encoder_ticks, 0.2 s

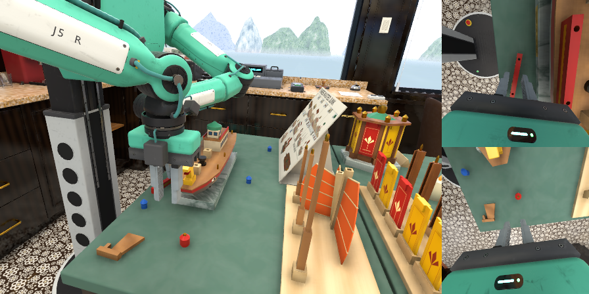R joints 99 77 -125 127 75 -68 -39, 403 -379 948, 0 0 -100, 100 3 0, 23. L joints 61 -8 -109 103 -119 96 15, 268 -119 844, 5 21 -98, 97 -22 0, 27. Torso joints 734. Base. Camera 587 -742 1200, -22 91 -36, 97 25 4
3173,2926,630,3498,2899,1273,1603,23,2739,1953,810,3217,700,3140,2214,27,734,0,0,2048

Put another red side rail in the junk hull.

3173,2926,630,3498,2898,1273,1603,23,2738,1954,808,3215,697,3136,2212,27,734,0,0,2048
